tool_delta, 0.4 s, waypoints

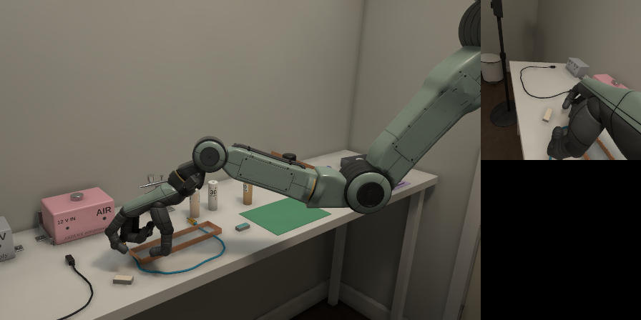R -201 455 739, -8 95 -29, -99 -5 13, 28, tips 22 24 128, 22 89 131, 8 52 89, -13 48 80. Base. Camera 1280, 1 31 95, 100 -3 0

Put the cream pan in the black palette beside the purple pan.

R517520513503505499501t500500500i500500500m500500500r500500499 B500500500
